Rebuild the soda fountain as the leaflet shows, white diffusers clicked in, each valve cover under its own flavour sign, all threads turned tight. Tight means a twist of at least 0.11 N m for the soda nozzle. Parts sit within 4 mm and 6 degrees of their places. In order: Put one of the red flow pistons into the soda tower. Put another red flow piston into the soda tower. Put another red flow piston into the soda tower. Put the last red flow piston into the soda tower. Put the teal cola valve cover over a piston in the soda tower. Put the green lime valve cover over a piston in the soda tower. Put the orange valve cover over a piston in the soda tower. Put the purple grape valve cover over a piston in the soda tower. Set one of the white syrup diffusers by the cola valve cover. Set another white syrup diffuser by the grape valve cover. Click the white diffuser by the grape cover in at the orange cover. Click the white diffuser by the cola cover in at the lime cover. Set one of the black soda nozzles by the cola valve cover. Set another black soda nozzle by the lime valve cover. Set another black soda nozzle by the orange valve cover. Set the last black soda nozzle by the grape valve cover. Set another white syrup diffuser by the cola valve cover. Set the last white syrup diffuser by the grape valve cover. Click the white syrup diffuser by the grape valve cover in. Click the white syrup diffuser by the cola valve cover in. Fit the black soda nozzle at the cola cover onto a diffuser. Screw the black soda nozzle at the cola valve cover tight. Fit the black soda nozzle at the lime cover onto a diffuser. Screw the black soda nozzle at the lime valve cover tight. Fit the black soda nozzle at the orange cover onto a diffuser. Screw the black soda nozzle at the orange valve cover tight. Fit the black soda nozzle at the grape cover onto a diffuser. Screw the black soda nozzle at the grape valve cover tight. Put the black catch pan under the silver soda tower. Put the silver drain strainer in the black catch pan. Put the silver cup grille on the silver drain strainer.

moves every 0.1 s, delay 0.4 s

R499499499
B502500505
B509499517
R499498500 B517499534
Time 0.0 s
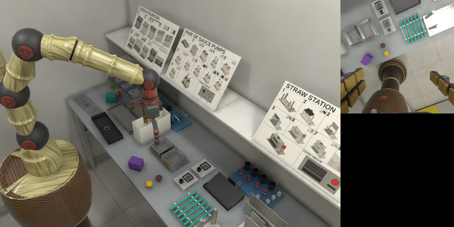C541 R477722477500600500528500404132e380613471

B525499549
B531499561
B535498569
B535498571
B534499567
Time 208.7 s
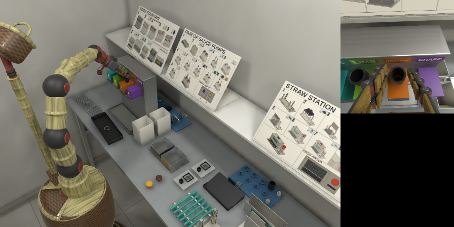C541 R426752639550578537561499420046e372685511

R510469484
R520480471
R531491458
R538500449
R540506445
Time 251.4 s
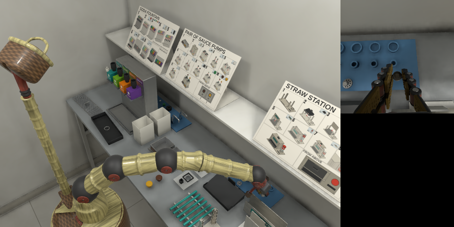C541 R615826473536589528562499422020e488737453

R445474538500495502500
R445474539500495502500
R445475539500496501500
R445474539500496501500
R445475539501495501500
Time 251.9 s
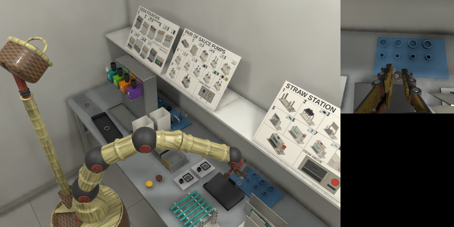C541 R588813492535589530568498427020e466714461

R446474539501495501500
R446475539500496501500
R446475540500496501500
R446475541500495501500
R446475541500495501500
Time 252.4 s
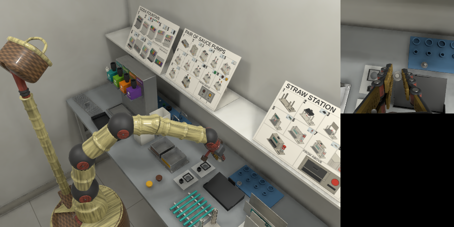C541 R560801512532589533573499432020e444700466

R447475540500495501500
R447475540501496501500
R447476540501496501500
R447476541501495501500
R447476541500495502500
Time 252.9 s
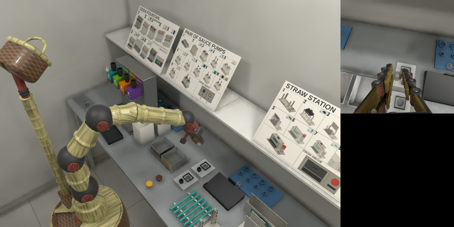C541 R533789532530589535578499437020e423691467

R447476541500495502500
R448476541501496501500
R448476541501496501500
R448475541501495501500
R448476542500495501500
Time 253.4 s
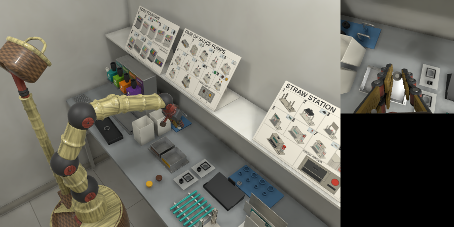C541 R506778553527589537582499443020e409687465

R448477542501495501500
R447477542501495501500
R448477542501495501500
R452479539500496501500
R456481536501496501500
